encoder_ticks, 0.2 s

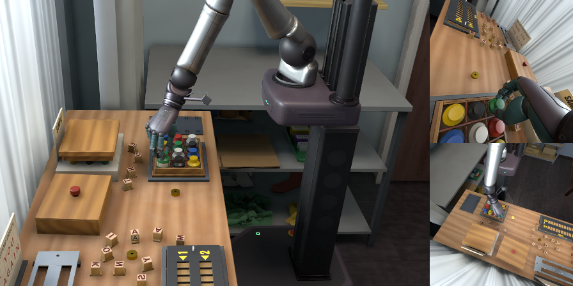R joints -26 44 -17 117 -70 -36 39, 474 173 875, 1 1 -100, 59 81 2, 18, tips 16 31 124, 24 64 125, 7 65 125, -10 42 56, -22 42 51. Torso joints 736. Base. Camera 465 1538 1693, -9 -86 -50, -100 8 5
1757,2551,1858,3375,1255,1644,2488,18,16,31,124,24,64,125,7,65,125,-10,42,56,-22,42,51,736,0,0,2048

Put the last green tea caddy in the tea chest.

1757,2583,1860,3368,1294,1633,2452,3,17,49,119,23,54,123,6,55,122,-11,42,57,-21,41,52,736,0,0,2048
